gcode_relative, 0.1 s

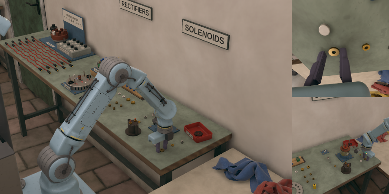R 554 -39 15, -1 0 -100, 100 0 -1, 30. Camera -399 -1164 1080, 53 70 -48, 79 -61 -1

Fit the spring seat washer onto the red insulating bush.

G4 P0
